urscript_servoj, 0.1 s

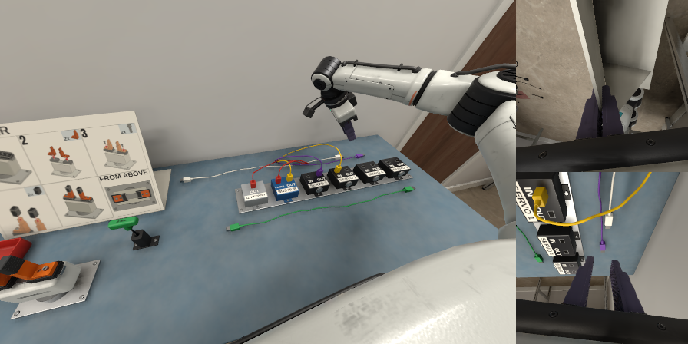R joints 98 50 -103 75 64 -103 -53, 530 -518 985, -5 -61 -79, 97 -23 11, 28. L joints 71 112 -119 69 125 -83 -141, 18 616 809, -21 -49 -85, 96 5 -27, 3. Torso joints 362. Base. Head -20 46. Camera 146 -28 1332, 65 -24 -72, -34 -94 0
servoj([1.7133, 0.8733, -1.7896, 1.3113, 1.1109, -1.8053, -0.9191]) # right
rq_move(200) # right
servoj([1.2422, 1.9547, -2.0803, 1.2015, 2.1739, -1.4430, -2.4634]) # left
rq_move(249) # left
set_torso([0.362])
set_base([0.000, 0.000, 0.0000])
set_head([-0.3511, 0.8003])

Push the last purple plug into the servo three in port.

servoj([1.7029, 0.8629, -1.8353, 1.3230, 1.0527, -1.7983, -1.0073]) # right
servoj([1.2412, 1.9551, -2.0776, 1.2017, 2.1729, -1.4454, -2.4622]) # left
rq_move(254) # left
set_head([-0.3488, 0.7987])
